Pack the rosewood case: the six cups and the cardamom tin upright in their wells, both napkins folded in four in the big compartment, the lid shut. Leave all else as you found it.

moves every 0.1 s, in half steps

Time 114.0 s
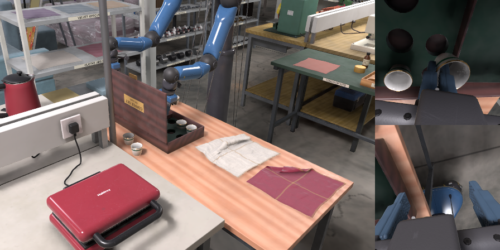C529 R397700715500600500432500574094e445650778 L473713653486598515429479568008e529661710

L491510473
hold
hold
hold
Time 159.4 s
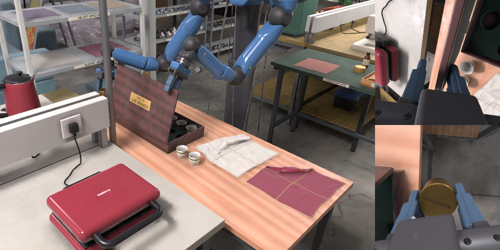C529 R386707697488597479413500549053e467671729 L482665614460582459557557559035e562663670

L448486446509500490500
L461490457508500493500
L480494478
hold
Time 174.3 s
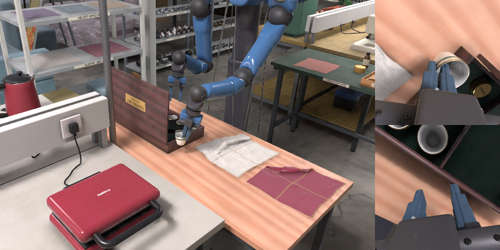C529 R486709689493598484400493499040e527682763 L501712598480598504404479521007e569659653

L470472592500486500500
L469482594502486499500
L469494594502486499500
L469506594501486502500
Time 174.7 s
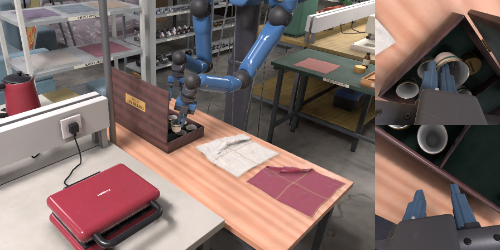C529 R486709689493598484400493499040e527682762 L495708619480598502403480510007e569666665

L469518594501486502500
L471524587500486500500
L477524572500488500500
L483518554501492502500
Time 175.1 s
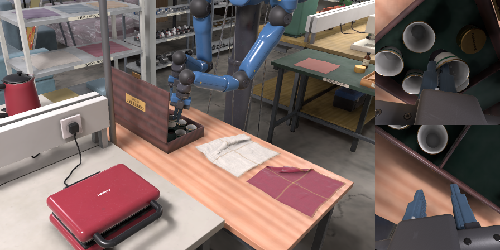C529 R486709689493598484400493499040e527682762 L489713638479598499402479500007e570670675

L490510528
hold
hold
L502500499
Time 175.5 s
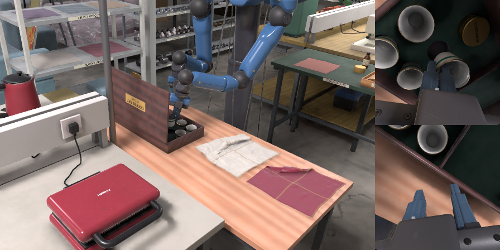C529 R486709689493598484400493499040e527682763 L487714641479598499402479499007e570671677

L501504502
L503522501
L504542500
L504546500
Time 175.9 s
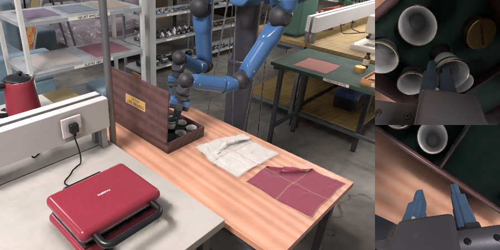C529 R486709689493598484400493499040e527682763 L488719642479598499402479499007e571672678

L502540499
L502534499
L500528500500500500515
L500518500
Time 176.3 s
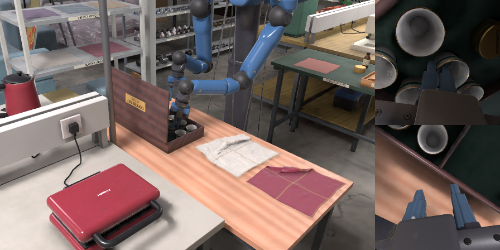C529 R486709689493598484400493499040e527682763 L488727641479598499402479499007e572672678

L500506500
hold
hold
hold
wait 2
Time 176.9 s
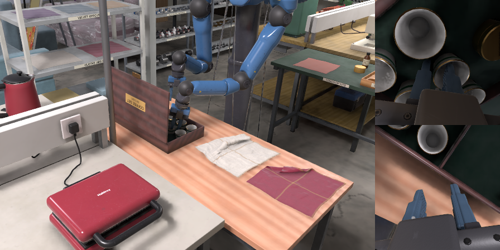C529 R486709689493598484400493499040e527682763 L488728641479598499402479499022e572672678

R500494500 L500496500
R500482500e500484500 L500484500e498482501
R500466500e500464500 L500466500e498464501
R500454500e500456500 L501452502e498456501
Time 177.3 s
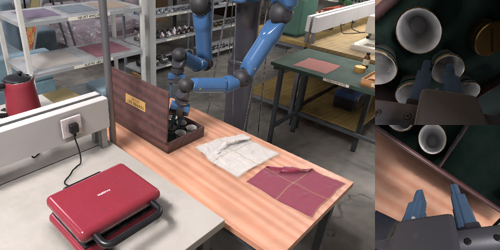C529 R486704689493598484400493499040e526678762 L488723641479598499402479499022e572668678

R501450502e498458496 L501448502e500458500
R501452502e498460496 L501452502e498458501
R500458500e499460498 L500458500e500458500
R500464500e501458502 L500464500e500458500
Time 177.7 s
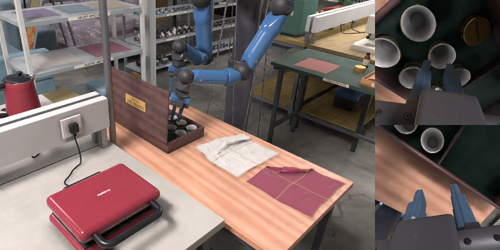C529 R486694689493598484400493499040e526669762 L488712642479598499402479499022e572659678

R500476500e502462506 L500476500e500464500
hold
hold
hold
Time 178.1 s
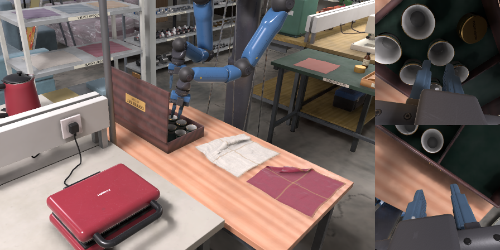C529 R486692689493598484400493499040e527664763 L488711642479598499402479499022e572655678

L499498498
hold
B500502499
B502510495
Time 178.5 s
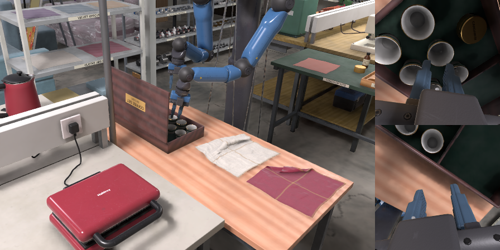C529 R486692689493598484400493499040e527664763 L488711641479598499402479499022e572655678

B505523490
B508536484
B511546479
B513554475
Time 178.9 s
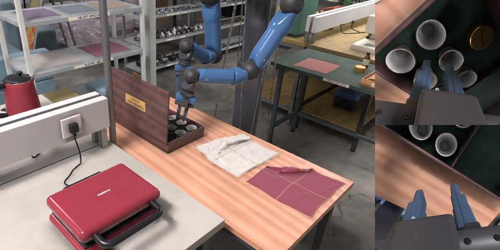C529 R497692684492598484400493505040e540664756 L496710636479598500402479504022e581655669

B514559473
B514559472
R498500501 B513556473
B512550475
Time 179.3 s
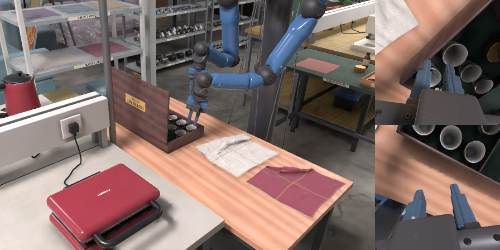C529 R514692673490598485401492513040e562664742 L510710626479598502403479512022e596655652

B510543479
B507533484
B504521490
hold
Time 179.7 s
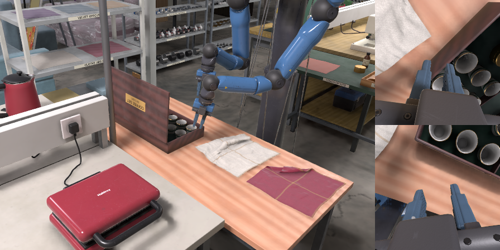C529 R522692668490598486402492517040e575664733 L516711621479598504404478516022e604655642

hold
hold
hold
hold
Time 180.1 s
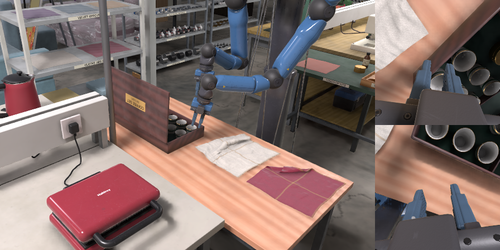C529 R521692669490598485402493517040e575664734 L514711622479598503404479517022e604655642

hold
hold
hold
hold
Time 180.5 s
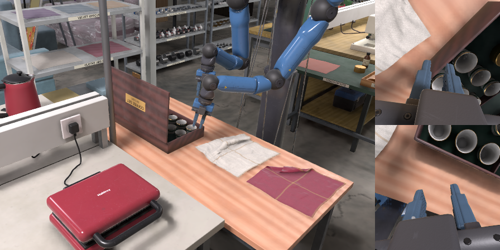C529 R522692668490598486402492517040e575664733 L516710621479598503404479516022e604655642

hold
R497512477502490499500 L510502487497518499500
R499524449504480500500 L522504469496536500504
R498532425506472500500 L530506456496546500500
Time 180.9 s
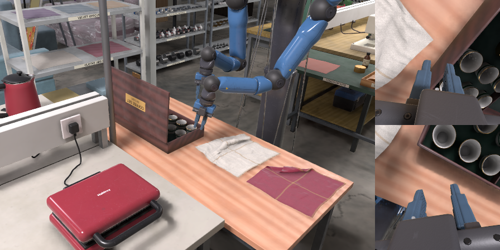C529 R521695662491599487401492507040e571666731 L518711617480598505408480534022e605655641

R496536415508466499500 L535506449495554498506
R495538413507464497500 L535506449494558496500
R495538413506464498500 L534506452492558497508
R496538415506464500500 L535504453493558499500
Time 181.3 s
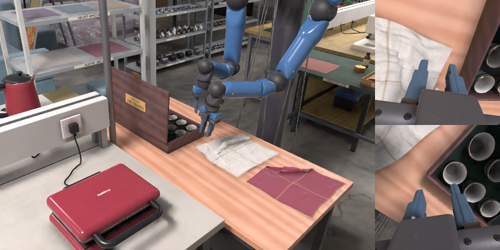C529 R520704642496600491402494479040e561668717 L526713606485599508431484571030e607655636

R497538417506464500500 L537504453493558499503
R496538415506464498500 L535502449493558499500
R495538413506466498500 L535502447493558499500
R495538413506466500500 L535504449494558496500
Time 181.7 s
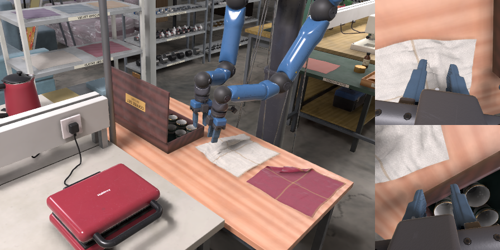C529 R519713623499600496411497454040e553666700 L534713595489599509468488594033e609655631

R496538420506466500500 L536504451494558496504
R495530435504472498500 L535502449493558499500
R496520454502480499500 L536504451493558499500
R499510477502490499500 L536506451492558497500
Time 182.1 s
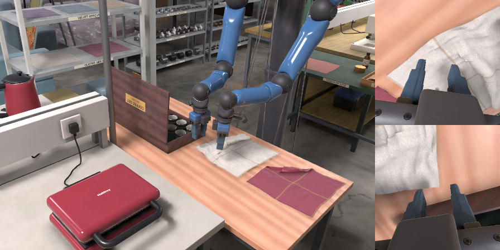C529 R518719611500600500421500438040e548662685 L541714585494600508506493600037e610654627

L536506451493558499500
R500498500 L535508449493558499500
L535512449493558499503
L535514449493558499500
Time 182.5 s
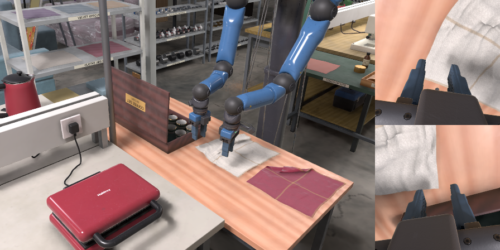C529 R518719610500600500422500437040e547661684 L550717572498600504553497585037e611652622

L534514450493556499500
L527512459493546499500
L520508468495536498500
L513504484497520499500
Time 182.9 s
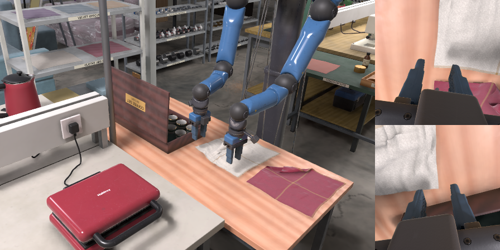C529 R518719610500600500422500437040e547661684 L555719563500600500577499563040e612651619

hold
hold
hold
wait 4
R502500499
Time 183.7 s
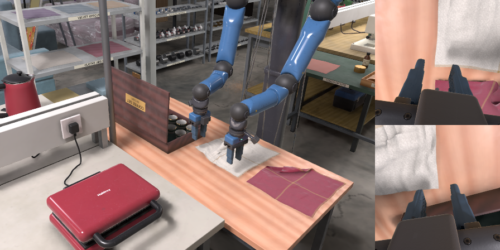C529 R518719610500600500422500437040e547661684 L555719564500600500578500563040e612652619

hold
hold
hold
R504524498 L502526499
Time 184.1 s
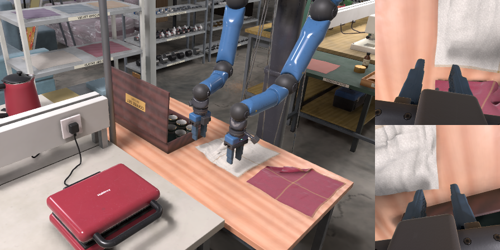C529 R518720609500600500422500437040e547661684 L555720563500600500578500563040e612652619

R506550500 L504550498
R506560500 L504558500
R506554498499500503500 L504554500
R504542500 L503542501
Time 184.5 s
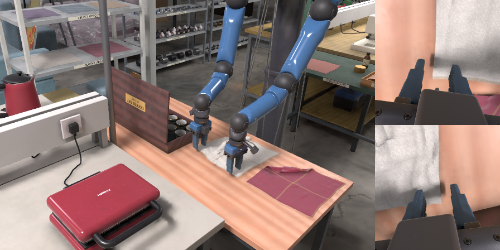C529 R520732609499600500422500437040e548661683 L556733564500600500578500563040e611650617

R503528501 L502528499
R503520501 L500522500
R500518500 L500518500
R500512500 L500510500
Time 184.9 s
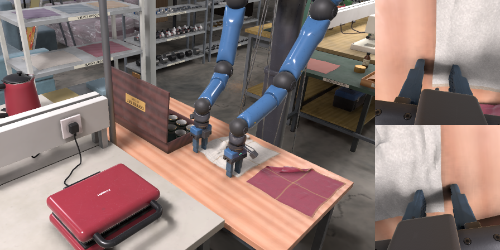C529 R520737609499600500422499437040e548661682 L556737563500600500578500563040e609648615

hold
hold
hold
R500504500500500500460 L501504502500502500460
hold
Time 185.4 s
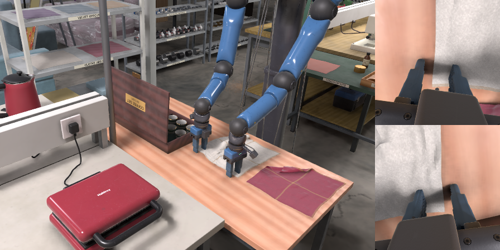C529 R520737609499600500422499437040e547660682 L556737563500600500578500562039e609648615

L501504502500500500500
hold
hold
hold
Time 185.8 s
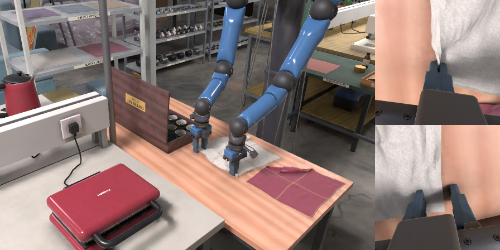C529 R520737609499600500422499437040e547660682 L556737564500600500578500563002e609648615

hold
hold
hold
hold
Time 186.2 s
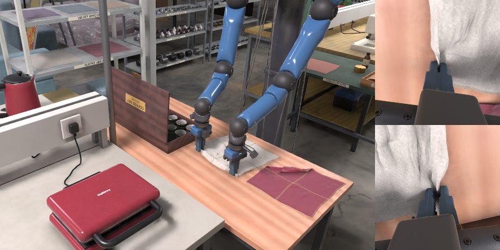C529 R520737609500600500422500437004e547661682 L556737564500600500578500562002e609648615

hold
R498504501
hold
hold
R498478501498498501500 L502478504498498501500
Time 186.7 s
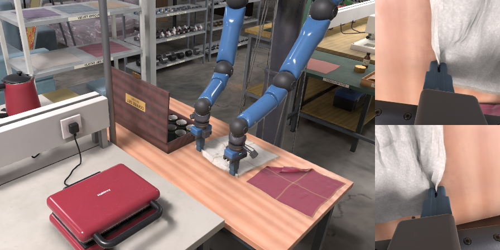C529 R520736609499600500422499437002e547661682 L556736564500600500578500563002e609648615

R499450503497496503500 L503450507495496504500
R500434504495496504500 L505434511496496506500
R503428507493496505500 L507428517495498504500
R504428509494496507500 L508426519493498505500
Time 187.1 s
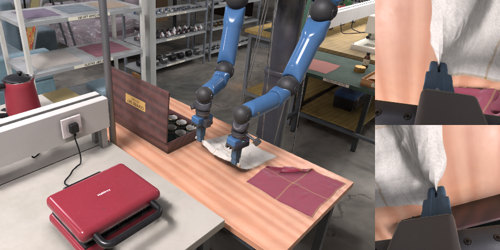C529 R520724610497600496424495435002e550663688 L557724566497600496576505564002e616655623

R501428508493496509500 L507426517492496507500
R499422509488496513500 L505420517488494513500
R499412509482496520500 L506412521482494520500
R502406514479494523500 L510408524479496523500
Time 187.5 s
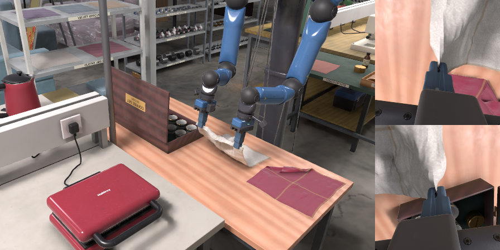C529 R520703612484597484428477434002e553665694 L558704570484598484572522566002e624661632

R503404518479494523500 L511406526479496522500
R505406517479494523500 L509404529479494522500
R502408516479494522500 L509406527481494523500
R502418514482496518500 L507418523482494520500
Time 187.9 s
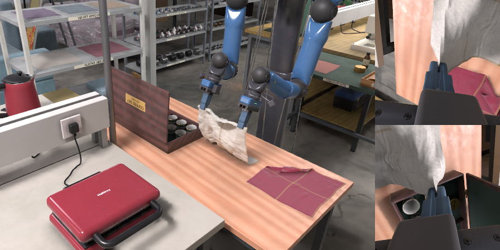C529 R521683616469590468437455436002e556667703 L561683576470590469564544564002e632665640

R500432511485498517500 L507430517485496517500
R501446508490498513500 L505442513487498512500
R503454507491498510500 L503450512490500508500
R501456508490500508500 L502454510491500510500
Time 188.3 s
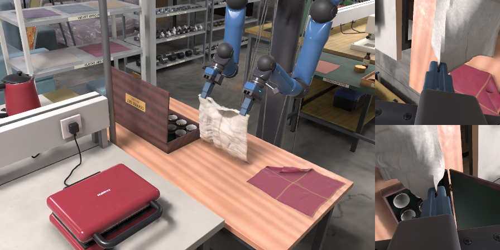C529 R521671618462583460442445440002e558667706 L561671579462584461559555560002e635666644

R502456510490500508500 L504456509491500510500
R504458509492500507500 L504458509492500507500
R503460507492500507500 L502458510492500507500
R500466504 L500466506
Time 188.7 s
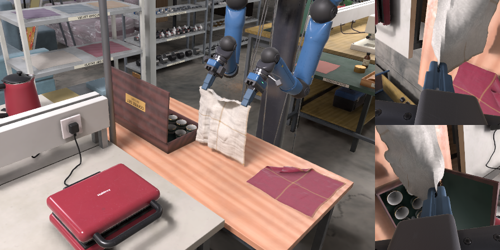C529 R522662620458579455445438443002e558667707 L562662581457579456555562557002e636666645

R501476502 L501474502
R500482500 L499482498
R499488498 L499488498
hold
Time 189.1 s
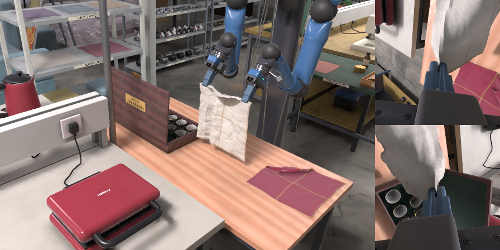C529 R522658620458579455445438443002e558667704 L562658581457579456555561557002e634666643

hold
R501504502 L500504500
R501508502 L500510500
R500516500 L500516500
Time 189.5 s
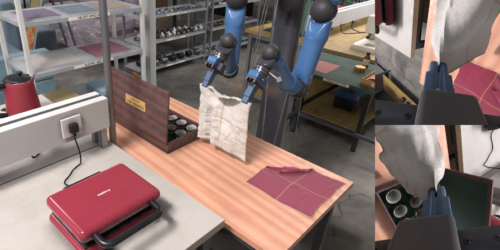C529 R522660620457579455445438443002e558667704 L562660581457579456555562557002e635666644

R503522501 L503522503
R515534516503500497500 L516534517503500497500
R531546533508500493500 L530544531508500493500
R541552542511500491500 L541552542511500489500
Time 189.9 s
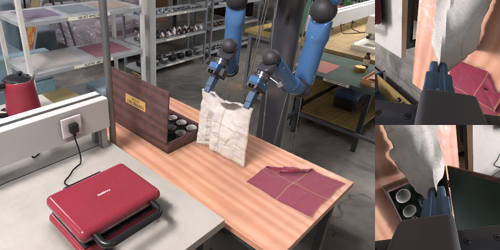C529 R526668625460582458443443441002e559668711 L566668585460582459557557559002e640667648

R544554545511500489500 L545554547511500489500
R544554545511500489500 L545554547511500489500
R542554545511500489500 L544554545511500489500
R543554547511500489500 L544554545511500489500
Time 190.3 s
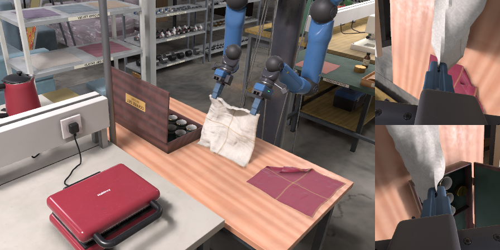C529 R536680635467588465439452437002e560667723 L577680595467588466561547563002e650668656

R545552547511500489500 L545552547511500489500
R546548548511500489500 L546548548511500491500
R546548548511500489500 L546548548511500491500
R547548548510500492500 L547548548509500490500
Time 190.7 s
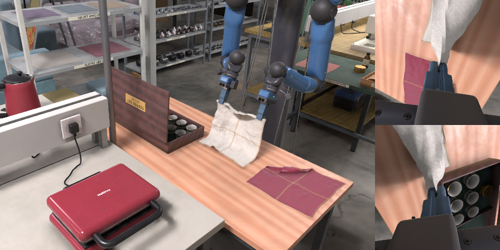C529 R546692645474592473436462434002e559665735 L587691606474593473565537567002e661666664

R547548548510500492500 L547548548509500490500
R546548548511498489500 L546548548511500491500
R546548548511500489500 L545548547511500491500
R541542544509500490500 L541542544509500490500
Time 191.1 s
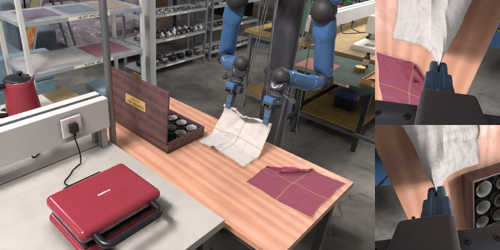C529 R556702656480596480433471431002e555663744 L597702617481596480567528569002e672663670

R534536536507500491500 L535534538508500493500
R519520520 L521520520
R507506506 L507506506
L500500500
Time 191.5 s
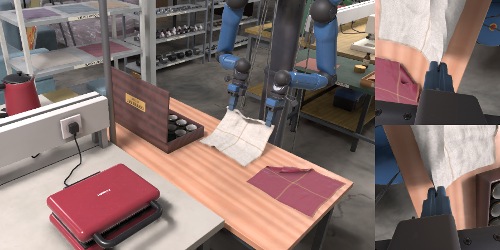C529 R560706660483597482433475431002e552661748 L601706620483597482567524570002e677661673

hold
hold
hold
R483502479504500498500 L481504480501500497500
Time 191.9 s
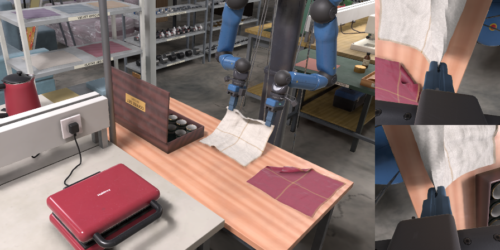C529 R559706659483597482433475430002e552661748 L600706620483597483568524570002e677661673

R464508459505500496500 L462508459504500494500
R453510448507500495500 L453510448506500493500
R450512445507500495500 L451512444507500495500
R450514445506500493500 L451514444507500495500
